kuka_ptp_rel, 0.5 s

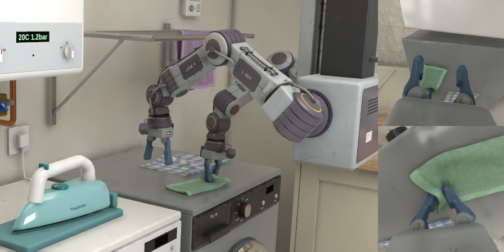R joints 109 14 42 85 41 -23 -5, 446 -128 866, 3 11 -99, 19 98 11, 6. L joints 130 -8 12 78 8 -51 -92, 481 125 973, 0 0 -100, 98 -17 0, 66. Torso joints 643. Base. Camera -472 1567 1383, 50 -85 -18, -86 -52 4

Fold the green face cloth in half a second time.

R: PTP_REL {A1 6.76, A2 -0.87, A3 0.39, A4 1.69, A5 4.73, A6 -5.37, A7 0.57}
R: GRIP(4.8)
L: PTP_REL {A1 -0.09, A2 -0.01, A3 -0.07, A4 -0.21, A5 -0.01, A6 -0.09, A7 -0.05}
